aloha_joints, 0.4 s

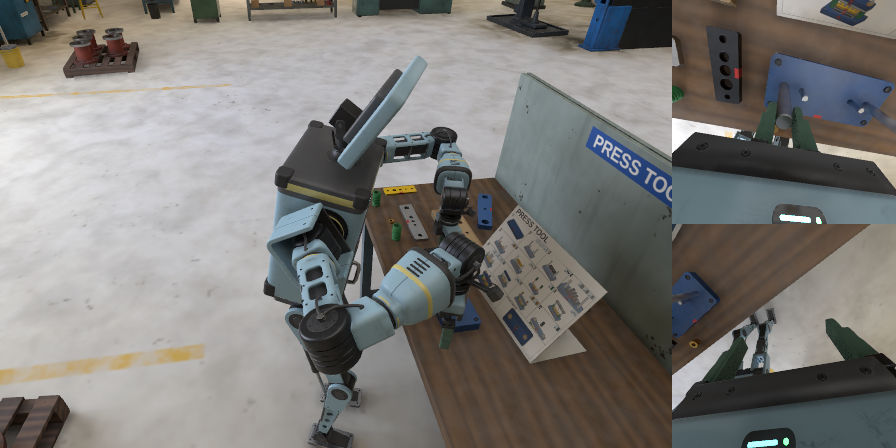R joints 131 73 -101 121 107 -100 50, 344 -350 316, 0 1 -100, 0 -100 -1, 110. L joints 99 37 -97 122 85 -84 108, 349 125 145, -1 0 -100, 38 -93 0, 22. Torso joints 506. Base. Camera 250 -1042 1087, -18 78 -60, 97 23 0
[1.729, 0.644, -1.694, 2.135, 1.489, -1.463, 1.882, 0.20, 2.287, 1.268, -1.763, 2.119, 1.874, -1.752, 0.866, 1.00, 0.506, 0.000, 0.000, 0.000]

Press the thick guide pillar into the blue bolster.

[1.706, 0.644, -1.709, 2.128, 1.458, -1.446, 1.879, 0.00, 2.288, 1.265, -1.762, 2.114, 1.874, -1.753, 0.864, 1.00, 0.505, 0.000, 0.000, 0.000]
